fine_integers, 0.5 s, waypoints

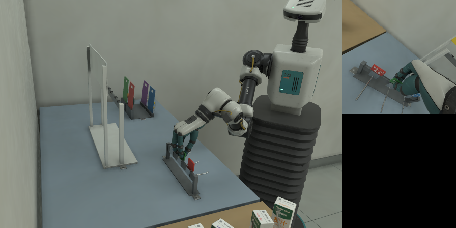R 631 -289 92, 10 -9 -99, 73 -67 14, 2, tips 15 36 125, 24 53 126, 6 54 126, -10 40 66, -22 39 60. Base. Camera 1495 33 606, -85 -37 -37, -42 91 6
63146,-28940,9249,27595,12163,811,182,1524,3632,12494,2439,5275,12626,612,5354,12584,-990,3997,6633,-2152,3907,5978,0,0,0

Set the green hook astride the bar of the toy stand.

63028,-28884,11182,27605,12183,788,0,1727,5696,11647,2086,4071,12096,547,4547,12078,-983,3988,6059,-2047,4012,5502,-4,-4,2
